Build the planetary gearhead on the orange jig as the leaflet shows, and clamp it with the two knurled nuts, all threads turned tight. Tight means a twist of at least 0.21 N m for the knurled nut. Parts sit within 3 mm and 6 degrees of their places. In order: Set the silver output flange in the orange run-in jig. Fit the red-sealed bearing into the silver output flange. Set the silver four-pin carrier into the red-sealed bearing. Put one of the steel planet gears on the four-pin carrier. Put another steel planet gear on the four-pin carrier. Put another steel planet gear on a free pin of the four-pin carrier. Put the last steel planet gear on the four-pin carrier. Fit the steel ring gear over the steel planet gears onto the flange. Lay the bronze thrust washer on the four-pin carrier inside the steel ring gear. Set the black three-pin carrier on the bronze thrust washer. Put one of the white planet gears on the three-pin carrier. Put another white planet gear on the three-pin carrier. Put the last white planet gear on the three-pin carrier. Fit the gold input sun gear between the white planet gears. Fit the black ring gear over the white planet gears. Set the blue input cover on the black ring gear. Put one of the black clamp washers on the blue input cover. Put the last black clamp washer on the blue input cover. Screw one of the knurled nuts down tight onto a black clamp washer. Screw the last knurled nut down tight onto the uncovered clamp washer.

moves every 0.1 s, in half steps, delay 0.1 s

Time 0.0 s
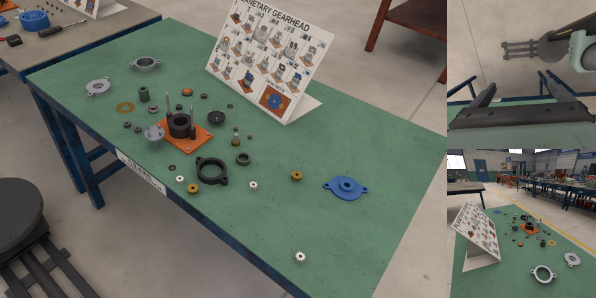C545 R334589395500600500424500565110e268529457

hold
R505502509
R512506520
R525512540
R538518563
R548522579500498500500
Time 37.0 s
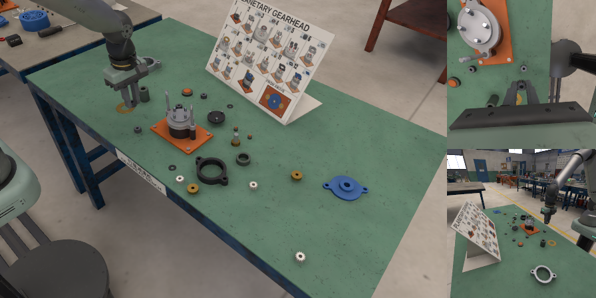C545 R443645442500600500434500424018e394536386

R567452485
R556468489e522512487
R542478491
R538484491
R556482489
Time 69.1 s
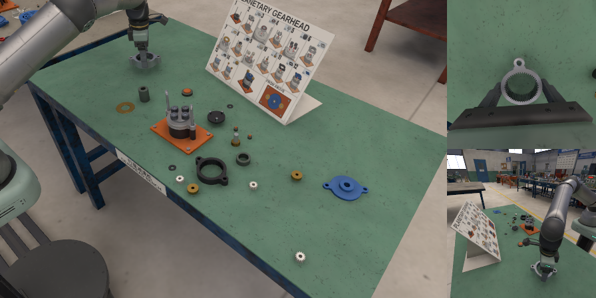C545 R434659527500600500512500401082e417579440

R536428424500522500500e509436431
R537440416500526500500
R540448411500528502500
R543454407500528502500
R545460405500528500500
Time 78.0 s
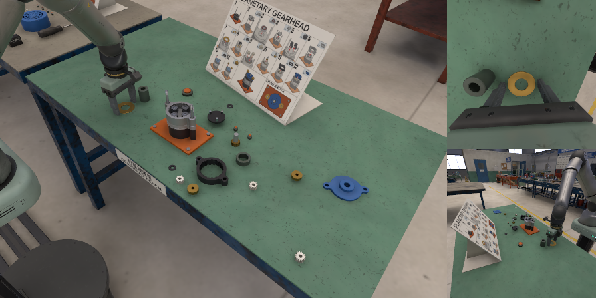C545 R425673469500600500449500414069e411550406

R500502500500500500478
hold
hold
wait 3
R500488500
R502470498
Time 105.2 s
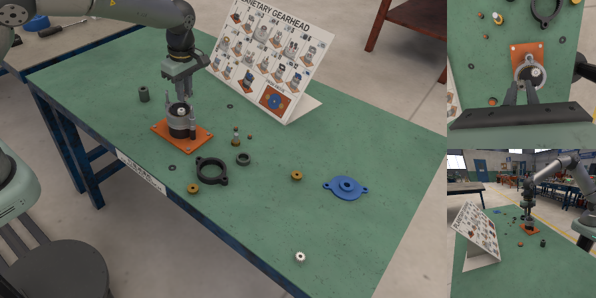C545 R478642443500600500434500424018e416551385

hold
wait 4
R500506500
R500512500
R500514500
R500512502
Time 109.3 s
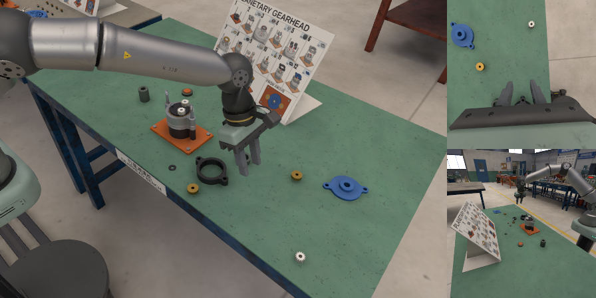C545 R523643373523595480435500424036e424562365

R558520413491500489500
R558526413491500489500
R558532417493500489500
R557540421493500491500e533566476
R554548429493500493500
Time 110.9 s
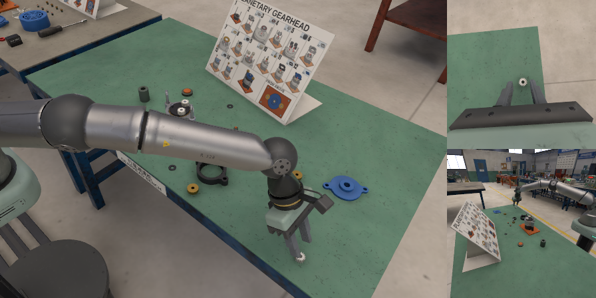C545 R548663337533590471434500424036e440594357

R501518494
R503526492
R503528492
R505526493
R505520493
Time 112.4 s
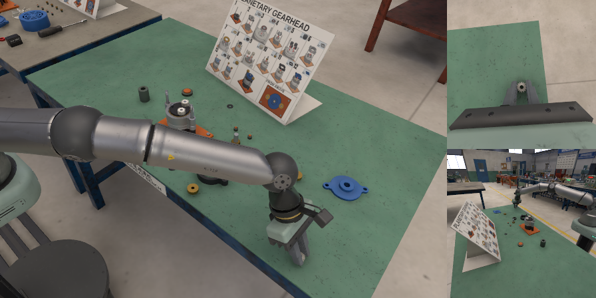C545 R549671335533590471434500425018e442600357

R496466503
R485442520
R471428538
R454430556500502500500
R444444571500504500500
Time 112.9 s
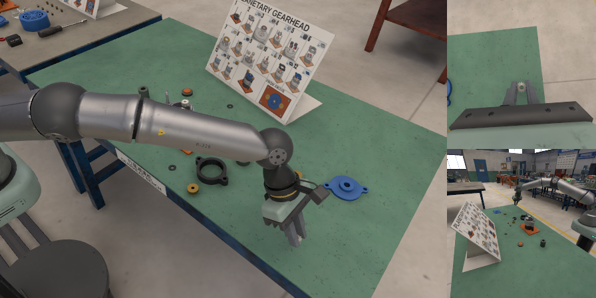C545 R543656343533590471434500425018e436583358

R439456581500504502500e459416521
R435464582502504502500
R433472582502506502500
R434476586500506502500
R434478588500504500500
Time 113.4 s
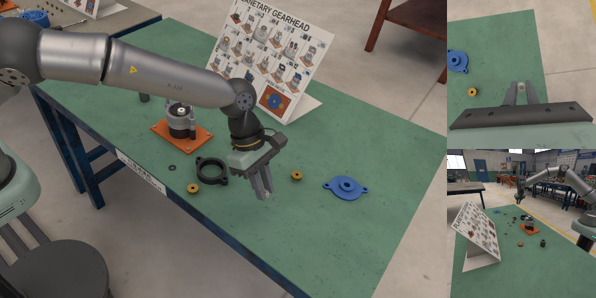C545 R527647363532590469431500428018e426565364

R434476586500504500500
R434476584502506502500
R434478586502506502500e465462532
R434476586500504502500e463466531
R434476586500504502500e465468536
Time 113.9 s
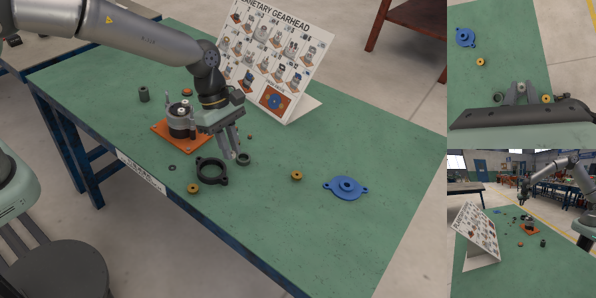C545 R507639389530590468427500431018e413549377

R434476586500504500500e465472536
R432476584500504500500
R434476584500506502500
R434478584500506502500
R434480586500504500500
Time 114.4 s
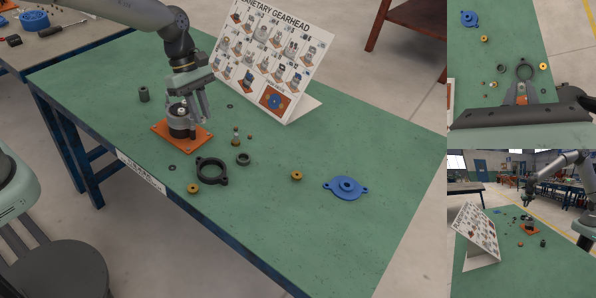C545 R491633411529590467424500435018e405543385

R432484586500504500500
R434496586500504502500
R436512582500504502500
R449532566e509506525
R464546544e518512519
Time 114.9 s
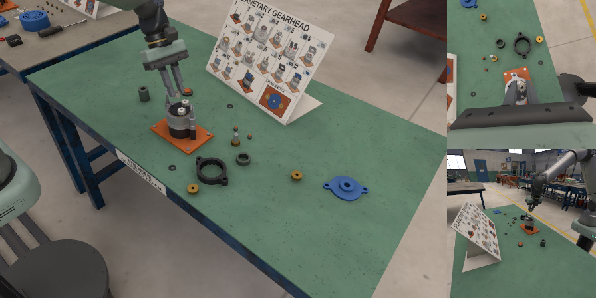C545 R473633434528590465422500437018e400540395

R483542522
R494528511
R500516502
R500510500
hold
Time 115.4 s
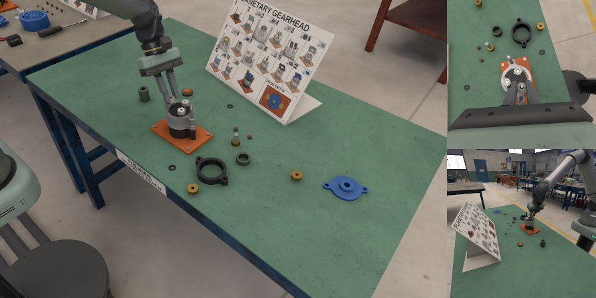C545 R470641438527590465422500437018e403543398

hold
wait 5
R500506500
R502512500
R502514500
R500512500
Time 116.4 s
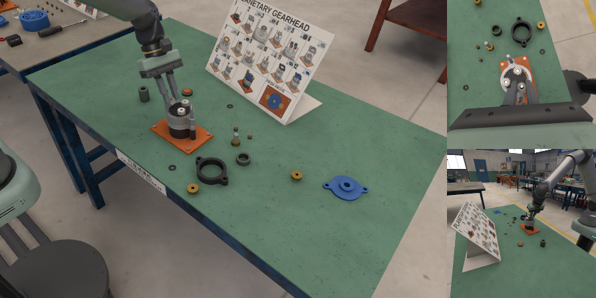C545 R470643438527590465422500437018e405544399

R500512500
R500512500
R500512500
R500510500
R500508500
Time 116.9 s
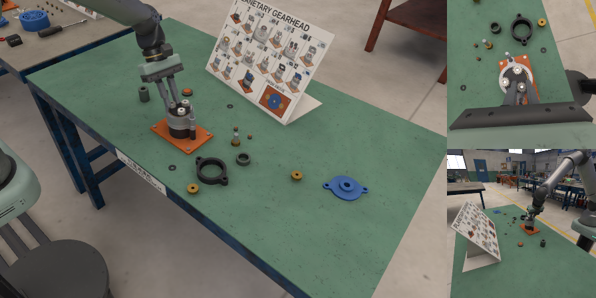C545 R470646439527590466422500437018e406545400

hold
hold
R500502500500500500510
R500502500500500500507
hold
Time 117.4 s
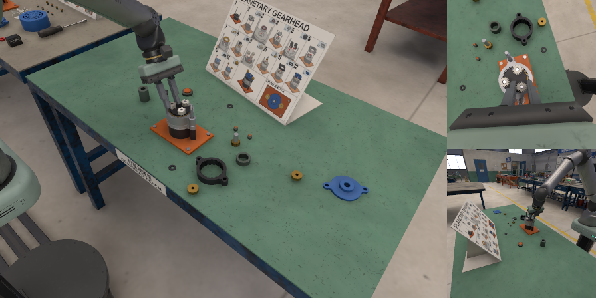C545 R470647439528590465422500437025e406545400

hold
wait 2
R500486500
R502470498
R513450496502500500500
R529436492506500503500
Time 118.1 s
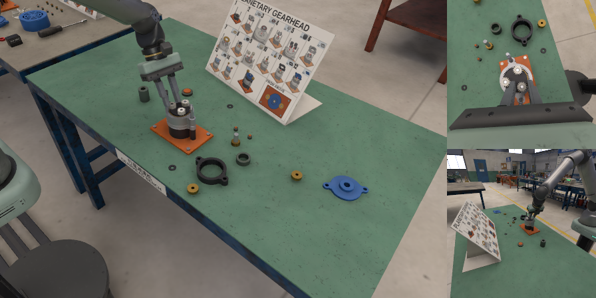C545 R470644438528590465422500437025e405544399

R556446487511500510500
R577466482516500514500
R584488479518500515500
R571498481517500512507e554538473
R552504487511500510500
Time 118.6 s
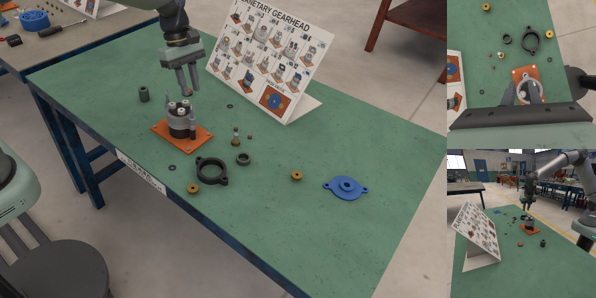C545 R488632434518596478422500437026e413549391

R538506491507500507500
R540510491509500505500
R554518487513500508500
R569532483517500512500
R575546484518500515500
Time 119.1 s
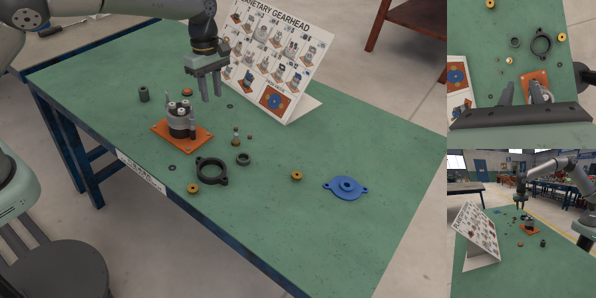C545 R501635431510599488422500437032e424560388

R569566483516500514500
R552578487513500510500
R531576494507500505500
R514564498
R504544501
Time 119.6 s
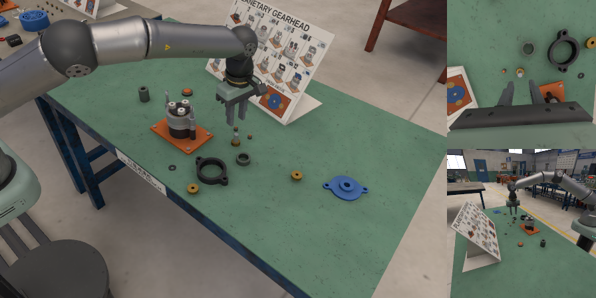C545 R515652427499600500422499437032e436576387

R500526500
R500512500
R500508500
hold
hold
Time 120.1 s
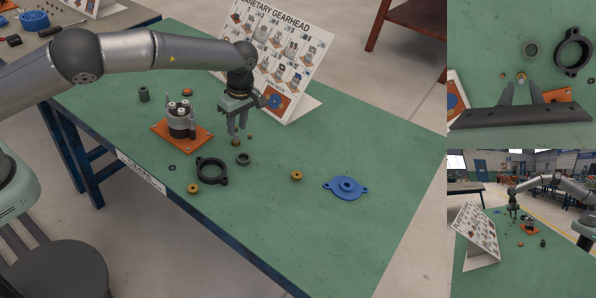C545 R516660427500600500422500437032e438579387

hold
R500508500
R500516500
R502524500
R502526500
R500524500
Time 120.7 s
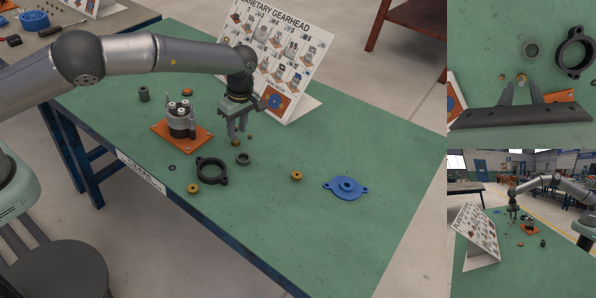C545 R516663427500600500422500437032e438580387

R500518500
hold
hold
R500500498500500500468
hold
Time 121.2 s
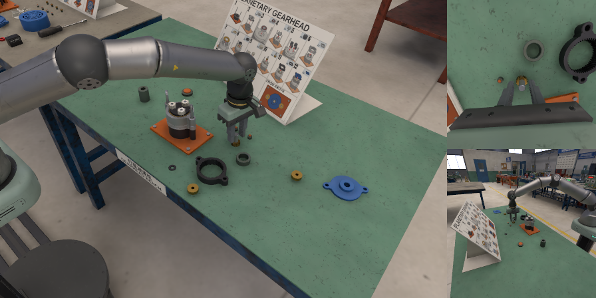C545 R516667427500600500422500437032e439582387

hold
hold
hold
hold
R498486500
R498470500
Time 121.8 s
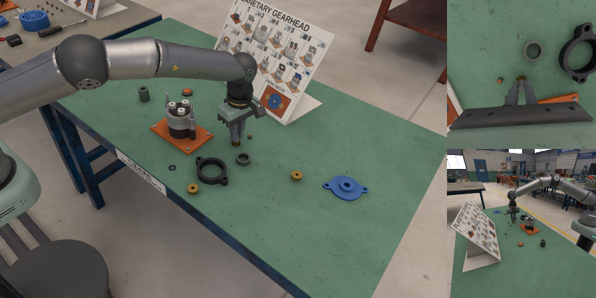C545 R516666427500600500422500437013e439581387

R496442501e489478492
R491420505
R479406505500496500500
R468404510500492500500
R452412512500492500500
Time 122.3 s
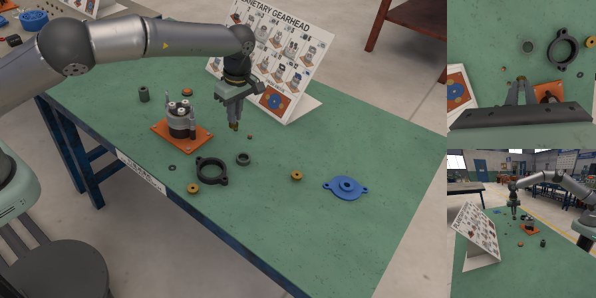C545 R512647428500600500423500436013e435574386

R439422516500490502500
R435438518500490502500
R439458518500492502500
R454474512502494500500
R466484510502496500500
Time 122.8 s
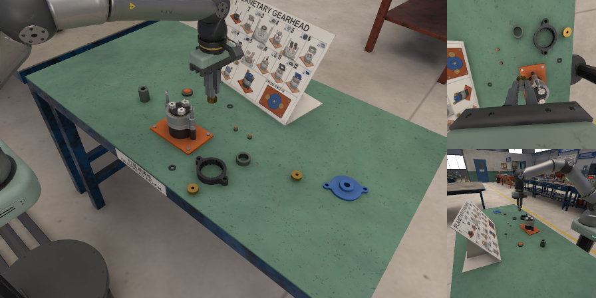C545 R496629433501600500429500429013e421556383

R458488511500496502500
R441486516500494502500
R427494520500492500500e457464490
R423512520500492500500e459466490
R439530516500494500500e474480497
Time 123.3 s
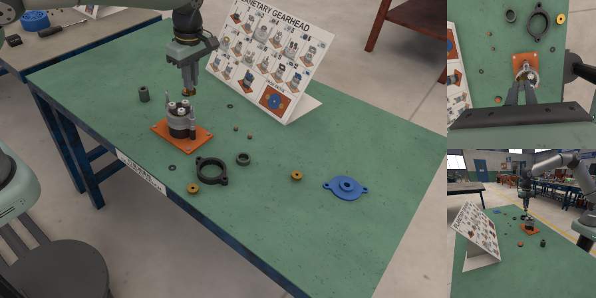C545 R479629437500600500434500425013e411547382

R464542509
R485538504
R496524501
R500514500
R500508500
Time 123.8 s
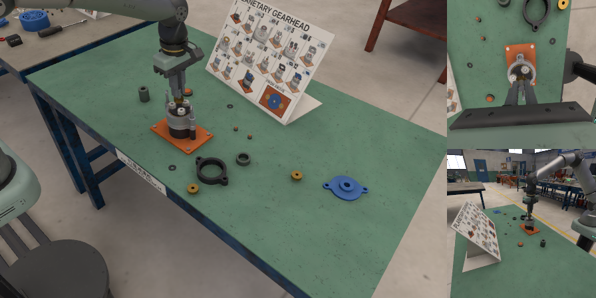C545 R474636439500600500434500424013e411547382

hold
R500500500
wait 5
R500506500
R500510500
R500512500
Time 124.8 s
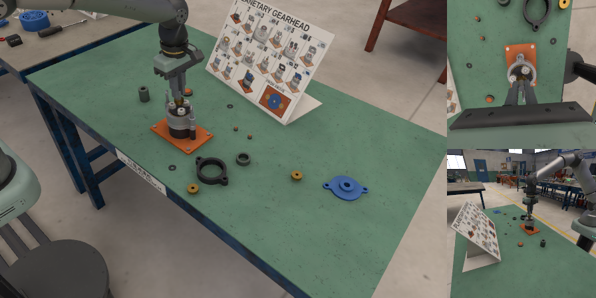C545 R474638439500600500434500425013e412548382

R500512500
R500512500
R500512498
R500512498
R500510500
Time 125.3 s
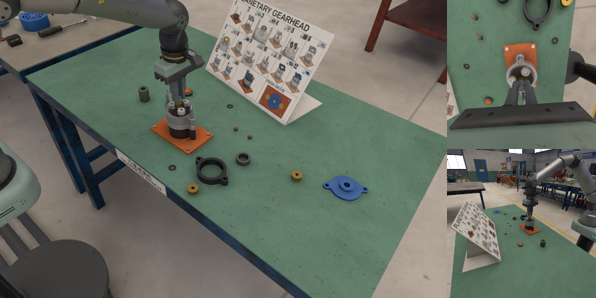C545 R474642438500600500434500425013e413549382

R500506500
hold
hold
R500502500500500500511
hold
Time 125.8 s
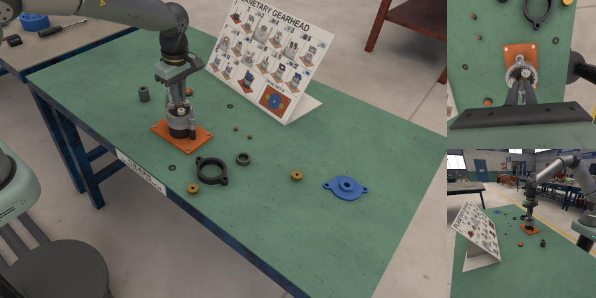C545 R474643438500600500434500425024e413549382

hold
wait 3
R500486500
R500470498
R505452493
R510442483
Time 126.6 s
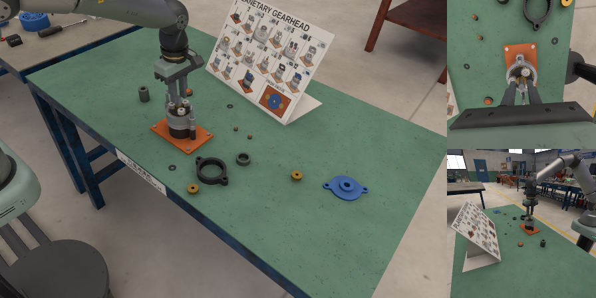C545 R474640438500600500434500424024e412548382

R521460461
R534488442
R542516431500502500500
R541532433500502500540
R531530448500502500540
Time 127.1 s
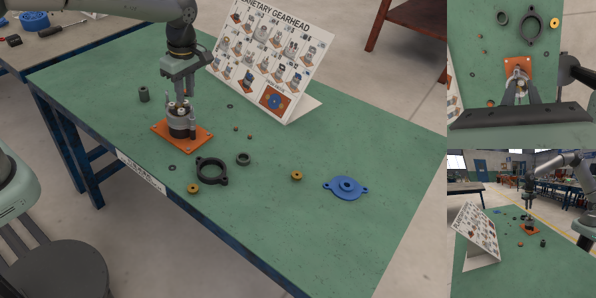C545 R482634424500600500434500425024e411548375

R521524464500500500540
R518522470500500500530e515514482
R523528463e517518480
R529540451500502500500e521522477
R534554440
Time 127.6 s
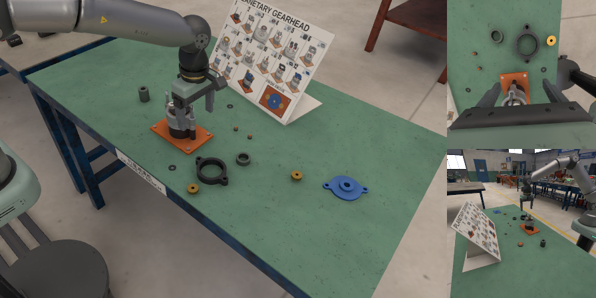C545 R489642413500600500433500425090e416553370

R539564435
R536570442500502500500
R524566459
R515556476
R506540489498500498500
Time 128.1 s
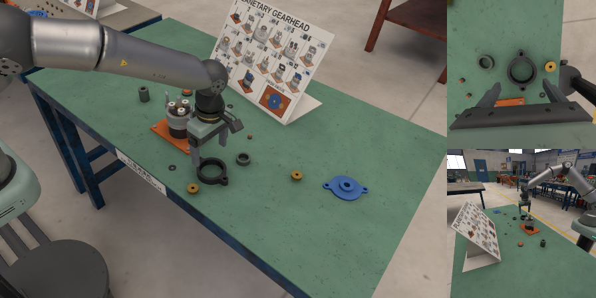C545 R497659399499600500432500426090e424562364

R503526496
R500512500
R500506500
hold
hold
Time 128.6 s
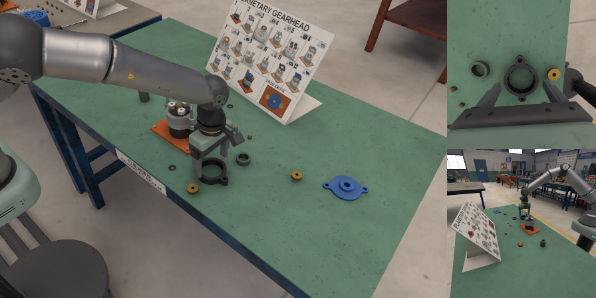C545 R498664398500600500432500426090e425564364

hold
R500508500500502500500
R502516500500504500500
R502522500500506500500
R500522500
R500520502500502500500
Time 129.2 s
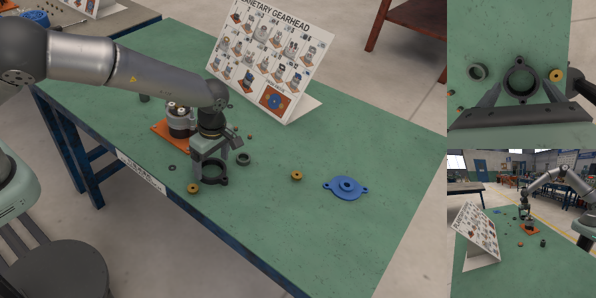C545 R498668398500600500430500429090e427565365

R500516502
R500510500
hold
hold
R500500500500500500478
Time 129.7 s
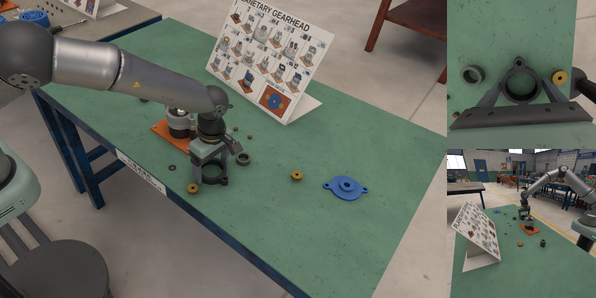C545 R498671398500600500430500429090e427566365

hold
hold
hold
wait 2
R500486500
R498468502
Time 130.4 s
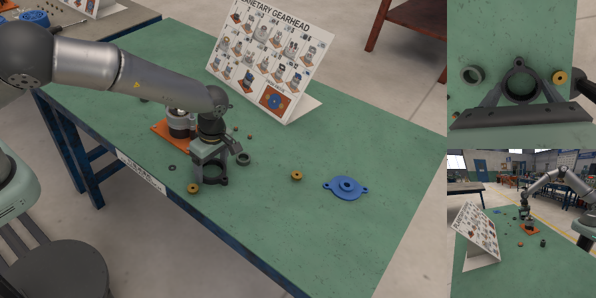C545 R498670398500600500430500429082e427566365

R495438509
R492414517
R484404528500498500500e467460508
R475406539
R469414552500496500500
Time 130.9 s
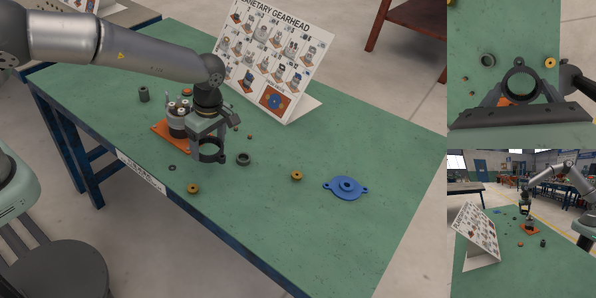C545 R495651403500600500430500428082e421558366

R463424562
R466440556500496500500
R471452549
R479468536
R482478530
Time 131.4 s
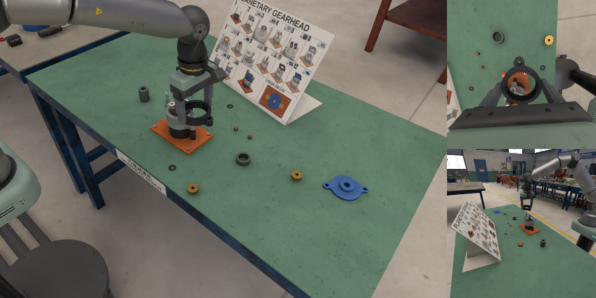C545 R486634418500600500432500427082e412548374

R477474539500498500500
R468464554500496500500
R459468567
R456484571500498500500
R466508556
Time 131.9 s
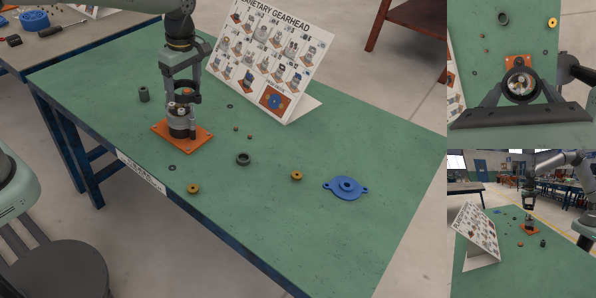C545 R477627433500600500434500425082e408545380

R479530536e511508508
R492532515e514510500
R497522504
R498512500
R500506500
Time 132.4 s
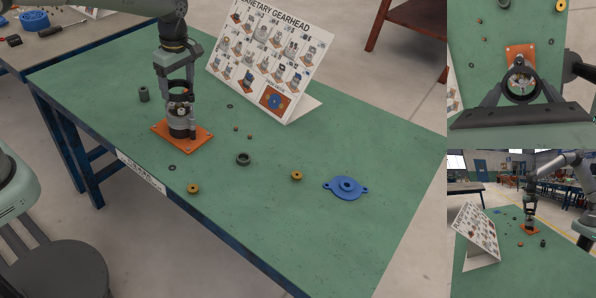C545 R474634438500600500434500425082e410546381

R500500500
hold
hold
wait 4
R500504500
R500510500
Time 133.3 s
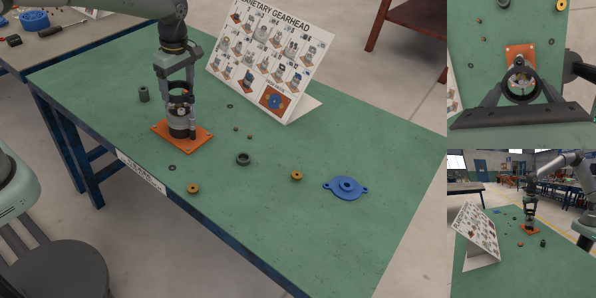C545 R474635438500600500434500425082e410546382

R500510500
R498508500
R498508500
R500508500
R500504500
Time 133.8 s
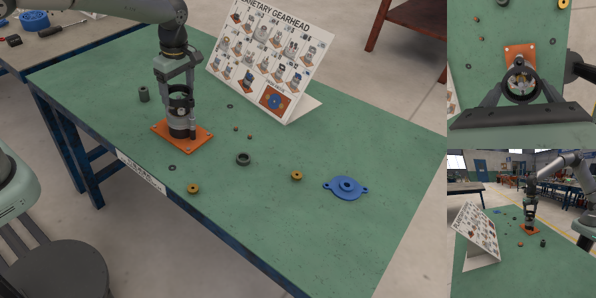C545 R474638438500600500434500425082e411547382

hold
hold
R500510500
R500524500
R500530500
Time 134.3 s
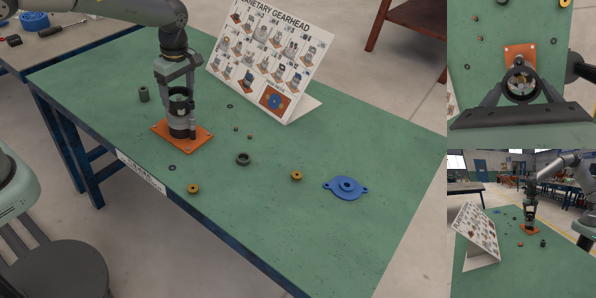C545 R474642438500600500434500425082e412548382

R500528500
R500522500
R500516500
R500510500
R500506500
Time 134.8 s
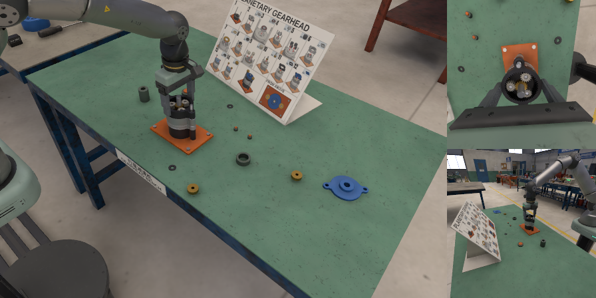C545 R474648438500600500434500425082e415550382

R500502500
hold
hold
R500502500500500500510
hold
hold
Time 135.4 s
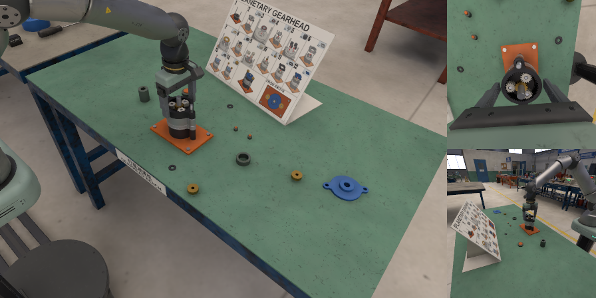C545 R474648438500600500434500425092e415550382

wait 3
R500486500
R500470500
R500448500
R500432500
R498442500
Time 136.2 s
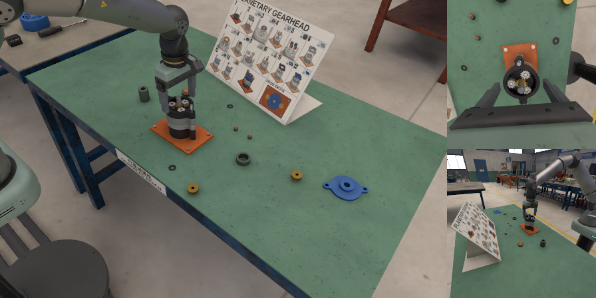C545 R474642438500600500434500425092e413548382

R500462500
R502482500
hold
hold
hold
